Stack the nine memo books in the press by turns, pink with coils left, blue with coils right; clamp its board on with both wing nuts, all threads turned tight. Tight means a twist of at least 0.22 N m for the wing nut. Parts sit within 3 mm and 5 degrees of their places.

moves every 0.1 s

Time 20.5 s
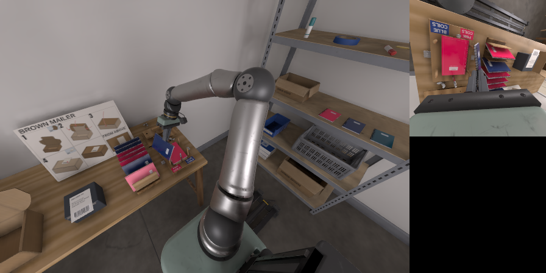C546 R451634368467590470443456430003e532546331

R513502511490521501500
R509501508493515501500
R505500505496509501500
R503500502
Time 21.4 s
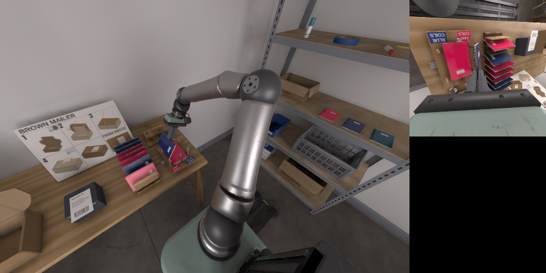C546 R456635372460586469431450447003e537547331

R514519507
R506529502500500499500
R501528500
R500520500
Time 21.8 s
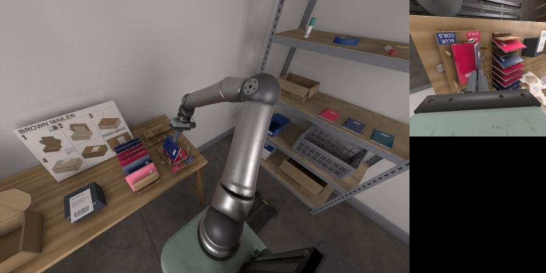C546 R460645374461587469431450448003e539551335

R500512500
hold
R501502500
R500501500500500500514
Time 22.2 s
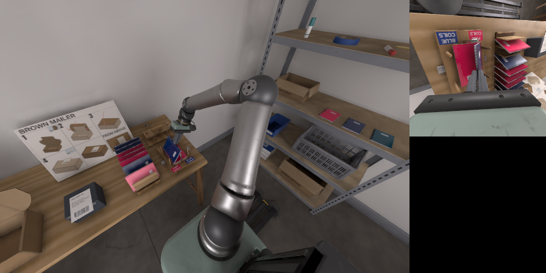C546 R460648374460586469431450447003e539552337

R500501500
hold
hold
R499501500
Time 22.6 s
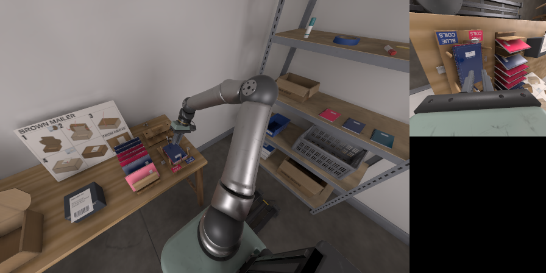C546 R460648374460586469431450447017e539552337

R496504497
R493508494
R491510493
R491510493e498504505
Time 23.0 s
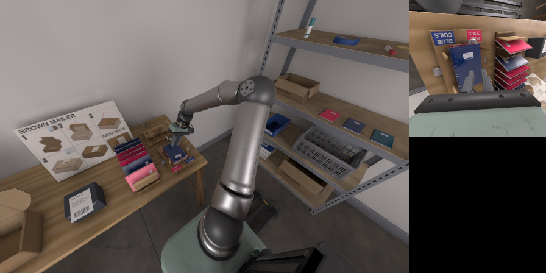C546 R458651372460587469431450448017e537553338

R494507496e500504503
R498503499500500500540e500501501
R500501500500500500540
R500500500500500500540
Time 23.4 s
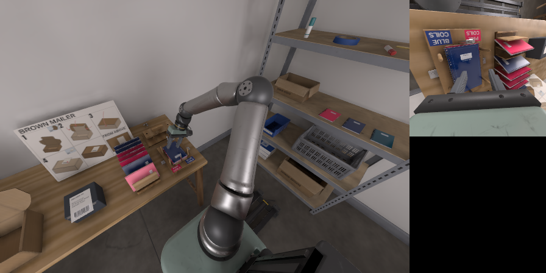C546 R455653371460587469431450447057e537554339

R500500500500500500540
R500500500500500500536
hold
R500501500501500499500
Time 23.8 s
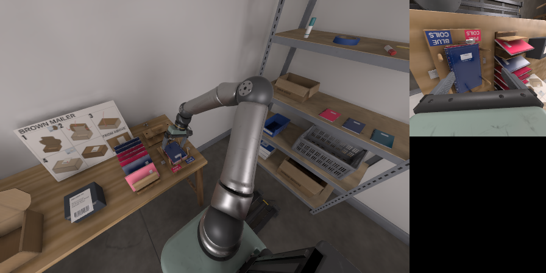C546 R455654371460587469431450447110e537554339

R499508499505500494500
R499516499509500489500
R500519500511500485500
R502519502513500483500
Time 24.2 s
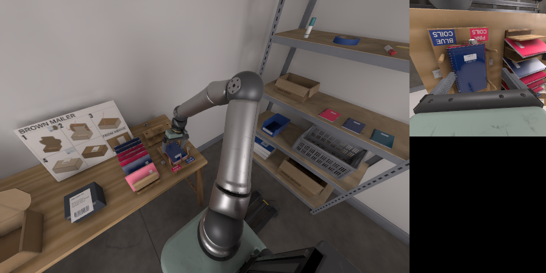C546 R455659370474594480425467443110e526549337

R503516502513500483500
R505512503512500485500
R504509504509500488500
R503506503507500491500
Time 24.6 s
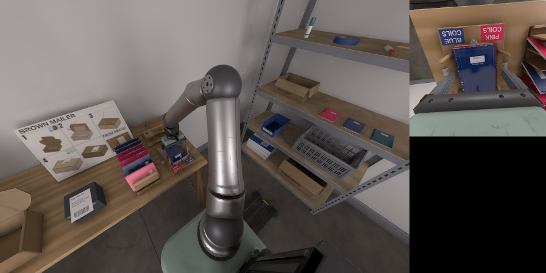C546 R457665372496600496421495439110e510545333

R503503503
R503500502
R504500502
R503500502
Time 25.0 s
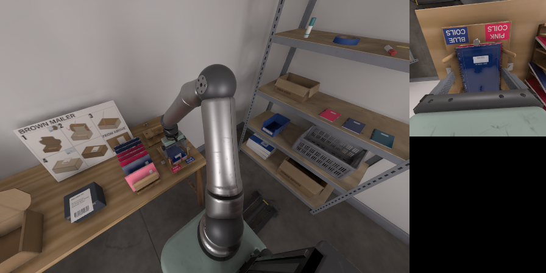C546 R458666373500600500421500439110e508544331

R503499502
R503499503
R503499503
R503500502
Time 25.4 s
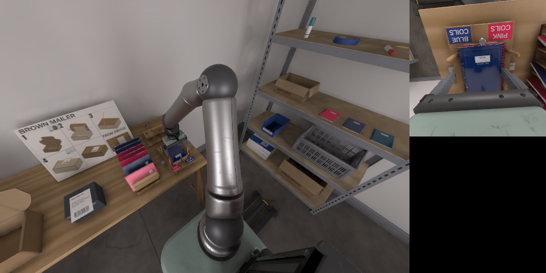C546 R460666374500600500421500439110e509544332

R502500501
hold
hold
R500497500
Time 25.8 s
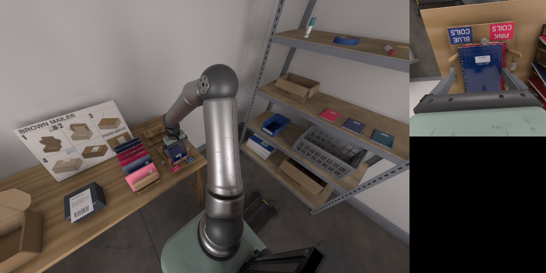C546 R460666374500600500421500439110e510544332

R499491499
R499478499e506491489
R498465499500502499460e507487481
R492457493500510498460e499483474
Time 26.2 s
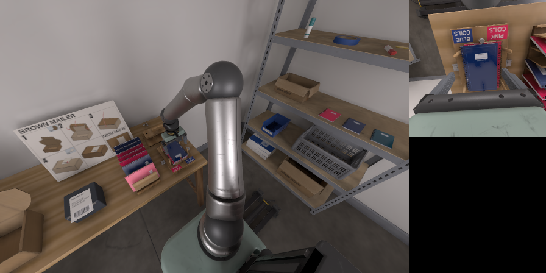C546 R460656374500600500420500440098e511540327

R483457485500519497460e490483472
R475472478499527496460
R470489474499533495465
R468497473499535494500
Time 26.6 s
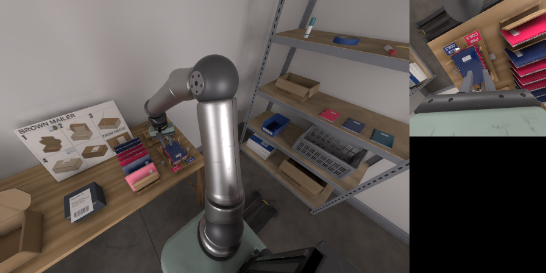C546 R450644365506600498403505475023e504535317

R468499472499535495500
R469500472499535495500
R468499472499536495500
R468499472500536495500e479505499
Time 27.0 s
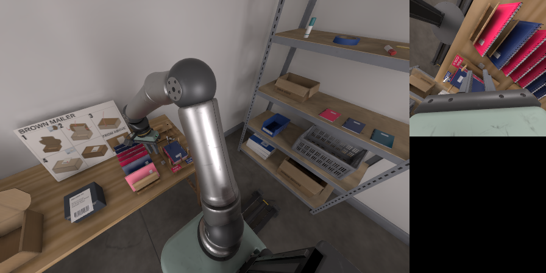C546 R435643352511599492405513529023e493536315

R468499472500535495500
R470500473499533495500
R473502476499530496500
R482507482500521497500
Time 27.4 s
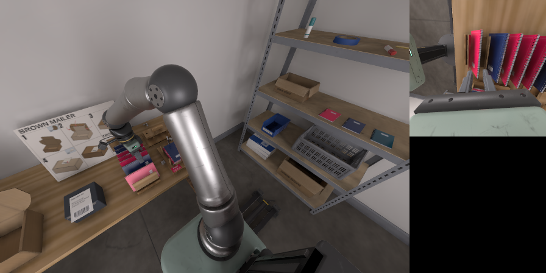C546 R422643341513598485432520571023e484539315

R491512488500512498500
R496509495
R499503499
R500500500500500501500
